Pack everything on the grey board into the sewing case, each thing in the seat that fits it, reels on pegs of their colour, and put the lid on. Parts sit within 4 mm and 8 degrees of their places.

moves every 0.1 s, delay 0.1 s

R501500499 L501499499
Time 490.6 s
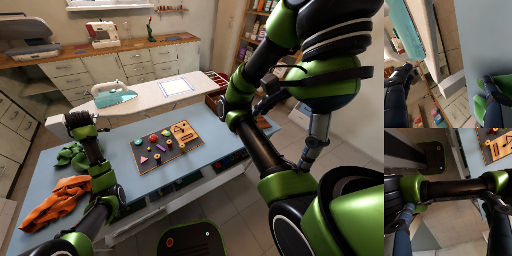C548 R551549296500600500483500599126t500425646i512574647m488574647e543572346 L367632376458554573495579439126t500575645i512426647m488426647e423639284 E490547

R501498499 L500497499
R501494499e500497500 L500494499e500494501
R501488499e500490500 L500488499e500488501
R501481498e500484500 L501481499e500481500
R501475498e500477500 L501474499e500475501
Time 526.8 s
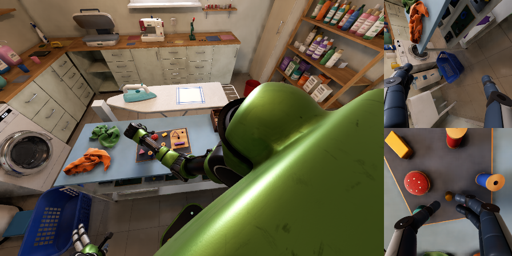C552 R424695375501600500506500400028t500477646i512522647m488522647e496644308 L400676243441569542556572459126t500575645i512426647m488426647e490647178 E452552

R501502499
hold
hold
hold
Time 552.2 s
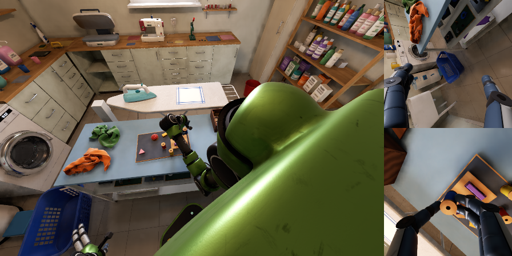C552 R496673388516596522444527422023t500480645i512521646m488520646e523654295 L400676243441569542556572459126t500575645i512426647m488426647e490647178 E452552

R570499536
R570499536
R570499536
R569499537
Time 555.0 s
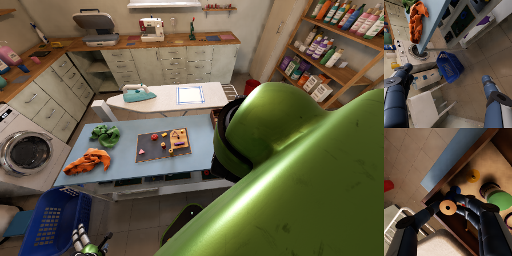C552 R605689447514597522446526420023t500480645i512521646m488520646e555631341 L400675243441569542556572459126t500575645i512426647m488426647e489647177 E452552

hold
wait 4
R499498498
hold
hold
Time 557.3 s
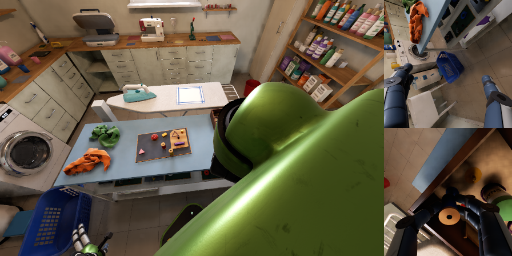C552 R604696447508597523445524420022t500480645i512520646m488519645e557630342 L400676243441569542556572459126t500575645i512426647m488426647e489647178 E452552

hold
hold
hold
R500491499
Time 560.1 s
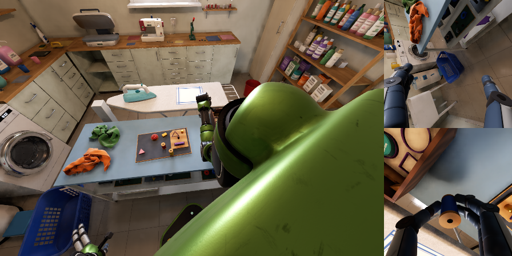C552 R527687431494600504443500418022t500480645i512520646m488519646e529643329 L400676243441569542556572459126t500575645i512426647m488426647e490647177 E452552

R486542496
R494535497
R498526498
R500516498
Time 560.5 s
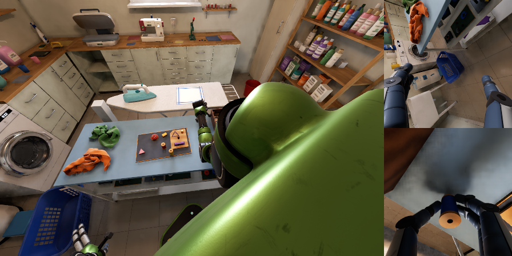C552 R523700430493600503443498418022t500480645i512520646m488519646e527644328 L400675243441569542556572459126t500575645i512426647m488426647e490647177 E452552

R500509498
R500504499
R500502499
hold
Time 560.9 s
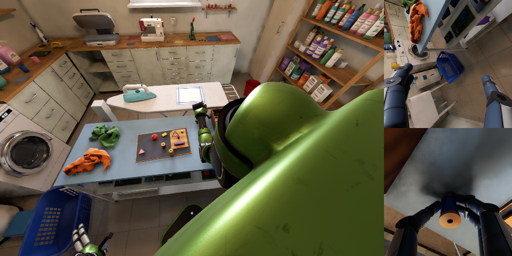C552 R522703430492600503443498418022t500480645i512520646m488519646e527644328 L400675243441569542556572459126t500575645i512426647m488426647e490647177 E452552

hold
hold
R500502499
R500505499
R500508499
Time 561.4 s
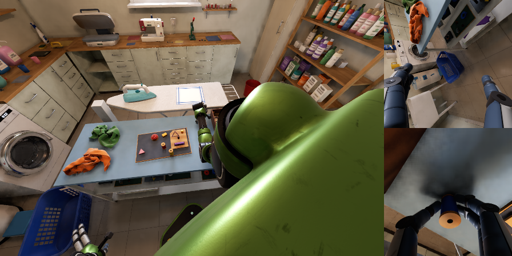C552 R522704430492600503443498418022t500480645i512520646m488519646e527644328 L400675243441569542556572459126t500575645i512426647m488426647e490647177 E452552

R500508499
R500506498
Ri500498499
Rt500501500i500499500m500499500
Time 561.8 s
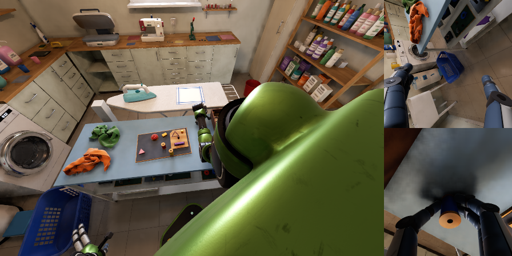C552 R522706430493600503443498418022t500480645i512520646m488519646e527643328 L400675243441569542556572459126t500575645i512426647m488426647e490647177 E452552

Rt500499500i500501500m500501500
R500499499t500498500i500502500m500502500
Rt500496500i500504500m500504500
Rt500495500i500505500m500505500
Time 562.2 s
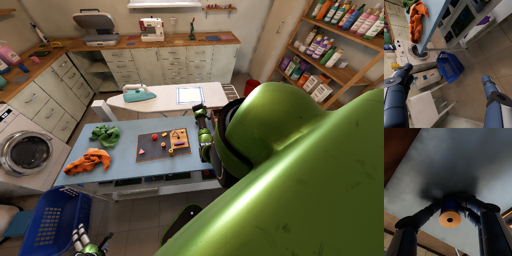C552 R522707430492600503443498418025t500478645i512522646m488520646e527644328 L400675243441569542556572459126t500575645i512426647m488426647e490647177 E452552

Rt500493500i500506500m500507500
Rm500506500
Rt500496500
Ri500502500
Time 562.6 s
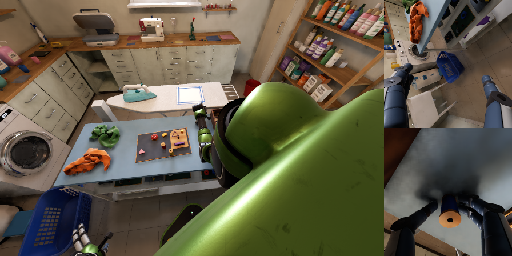C552 R522707430492600503443498418038t500472645i512527646m488527646e527644328 L400675243441569542556572459126t500575645i512426647m488426647e490647177 E452552

R500498499
R500493499502500498500
R500487498504501495500
R499485497508502491500
R499486497510502488500
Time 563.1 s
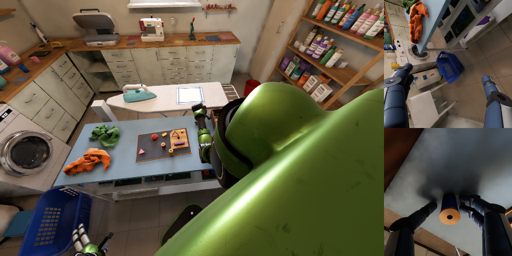C552 R522705430495600505443501418041t500471645i512529646m488528646e527644327 L400675243441569542556572459126t500575645i512426647m488426647e490647177 E452552

R498487497512502486500
R498489497512502486500
R498491498511502488500
R499493498509502490500
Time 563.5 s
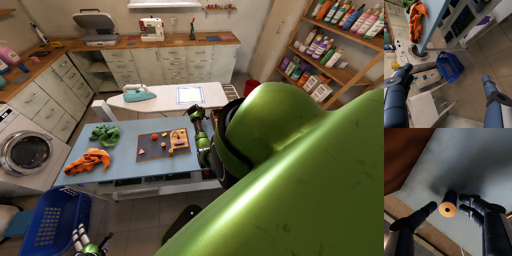C552 R522701430509598517442519421041t500471645i512529646m488528646e525646322 L400676243441569542556572459126t500575645i512426647m488426647e490647177 E452552

R499495498506501493500
R500496499504501495500
hold
R500499499
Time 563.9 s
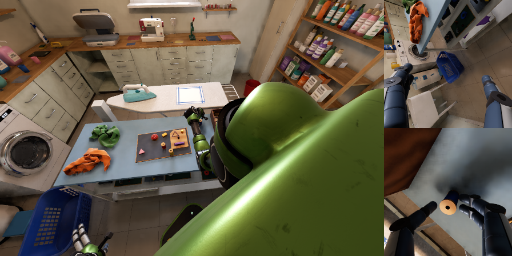C552 R522700430517596523443528423041t500471645i512529646m488528646e523648319 L400675243441569542556572459126t500575645i512426647m488426647e490647177 E452552

hold
hold
hold
R500499497t500503500i500497500m500497500
Rt500511500i500489500m500489500
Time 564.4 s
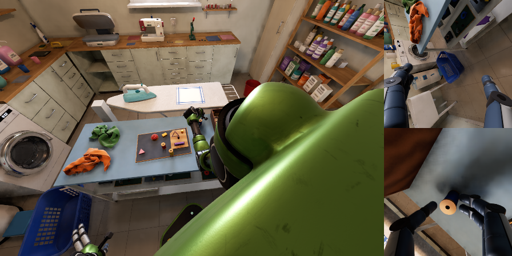C552 R522700429517596523443529423041t500471645i512529646m488528646e523648319 L400675243441569542556572459126t500575645i512426647m488426647e490647177 E452552

R500499497i500489500
Rt500505500i500496500m500497500
Rt500502499i500498499m500498499
Rt500504498i500498499m500497499
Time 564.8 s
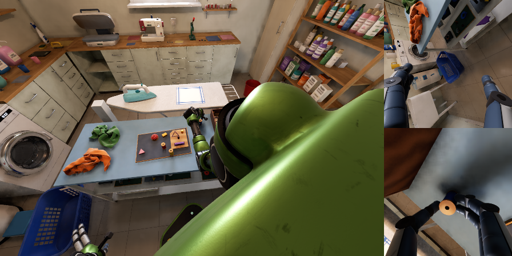C552 R522700429517596523443529423026t500478645i512521647m488521646e523648319 L400676243441569542556572459126t500575645i512426647m488426647e490647177 E452552

hold
Rt500504499i500496499
Rm500496499
hold
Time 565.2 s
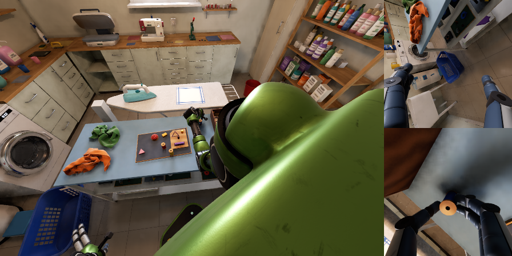C552 R522700429517596523443529423024t500480644i512521646m488520646e523648319 L400676243441569542556572459126t500575645i512426647m488426647e490647177 E452552

R501497499
R502487499
R504473499
R511456501
